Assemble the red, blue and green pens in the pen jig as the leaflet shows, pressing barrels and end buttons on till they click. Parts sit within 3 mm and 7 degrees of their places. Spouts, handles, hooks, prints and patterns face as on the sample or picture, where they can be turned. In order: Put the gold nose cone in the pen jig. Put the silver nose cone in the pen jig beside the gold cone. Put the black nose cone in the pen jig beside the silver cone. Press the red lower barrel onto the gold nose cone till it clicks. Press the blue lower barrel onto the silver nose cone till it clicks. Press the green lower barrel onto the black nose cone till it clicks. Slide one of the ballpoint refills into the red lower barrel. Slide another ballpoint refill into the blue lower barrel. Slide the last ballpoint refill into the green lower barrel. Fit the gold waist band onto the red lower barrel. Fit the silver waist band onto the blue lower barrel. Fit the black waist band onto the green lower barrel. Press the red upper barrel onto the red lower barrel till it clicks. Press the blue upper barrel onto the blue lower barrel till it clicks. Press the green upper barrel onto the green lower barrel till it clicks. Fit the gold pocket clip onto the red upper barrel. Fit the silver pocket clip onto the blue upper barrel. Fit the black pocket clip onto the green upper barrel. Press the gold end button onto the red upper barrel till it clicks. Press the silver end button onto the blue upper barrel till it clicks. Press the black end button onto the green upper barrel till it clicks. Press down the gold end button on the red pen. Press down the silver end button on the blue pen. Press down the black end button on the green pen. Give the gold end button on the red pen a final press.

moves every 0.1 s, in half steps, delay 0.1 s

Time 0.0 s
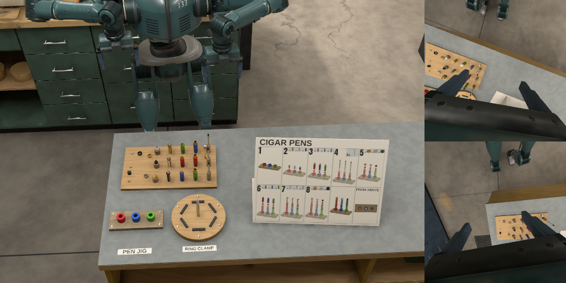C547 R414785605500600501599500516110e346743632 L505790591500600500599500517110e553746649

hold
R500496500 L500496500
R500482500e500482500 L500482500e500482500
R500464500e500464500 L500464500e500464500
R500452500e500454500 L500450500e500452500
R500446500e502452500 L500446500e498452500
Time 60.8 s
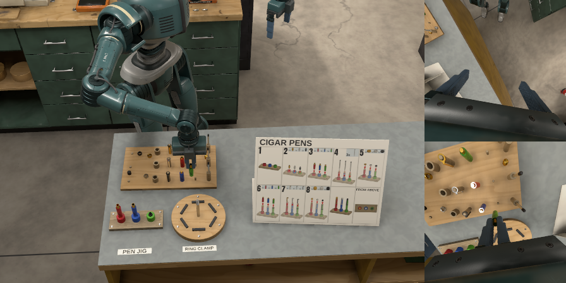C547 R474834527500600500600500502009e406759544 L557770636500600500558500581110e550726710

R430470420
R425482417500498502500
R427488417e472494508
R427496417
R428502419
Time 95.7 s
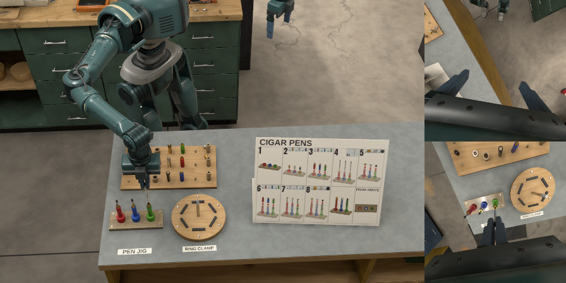C547 R442814492499600500600501501005e393757547 L557770636500600500558500581110e550725710

R500526500
R500524500
R500516500498500500500
R500508500
R500504500
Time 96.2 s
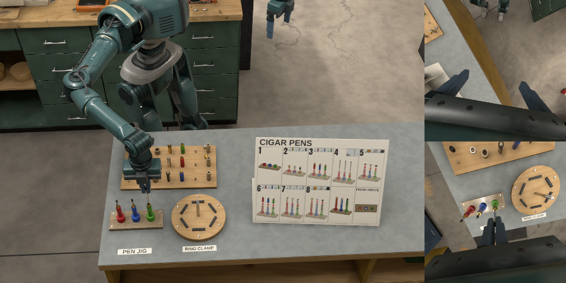C547 R442820492500600499600500501005e393758547 L557770636500600500558500581110e550725710

hold
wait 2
R500502502
R500504502
R500508500
R500512500
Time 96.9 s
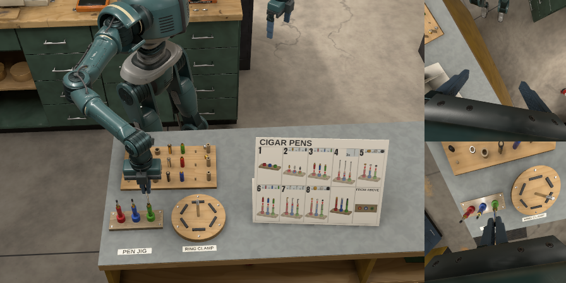C547 R442820492500600499600501501005e392759547 L557770636500600500558500581110e550725710

R500520500
R500528500
R500530500
R500524500
R500514500
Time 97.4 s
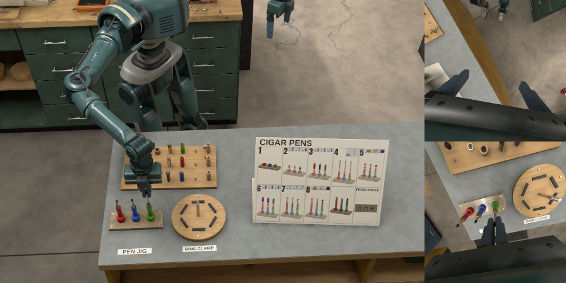C547 R442826492499600499600501501005e393760547 L557770636500600500558500581110e550725710

hold
hold
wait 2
R502504498
R502510498
R500512500
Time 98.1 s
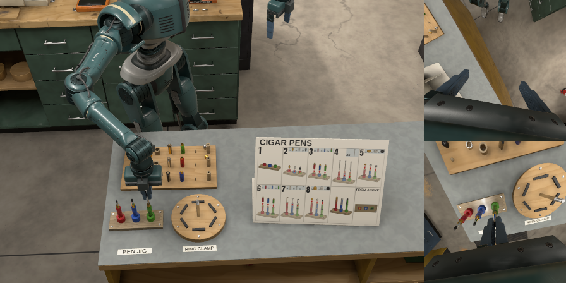C547 R442828492500600499600501501005e393760547 L557770636500600500558500581110e550725710

R500512500
R500512500
R500512500
R500512500
R500512500
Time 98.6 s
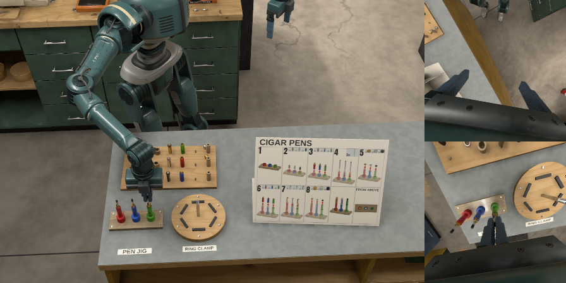C547 R442831492499600499600501501005e394761547 L557770636500600500558500581110e550725710

R500512500
R500510500
Re502494498
hold
hold
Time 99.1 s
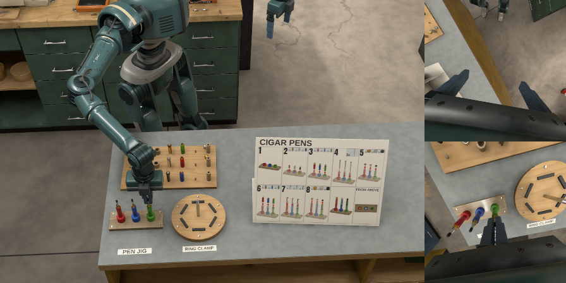C547 R442834492499600499600501501005e395761547 L557770636500600500558500581110e550725710

hold
R500500500500500500513
hold
hold
hold
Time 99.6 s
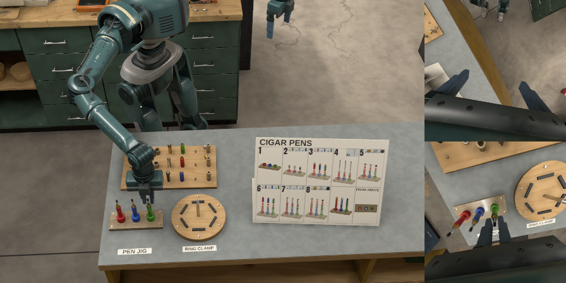C547 R442834492499600499600501501018e395761546 L557770636500600500558500581110e550725710

R498496500
R498488500
R500470502500500500509
R501450506
R498442524500506500500
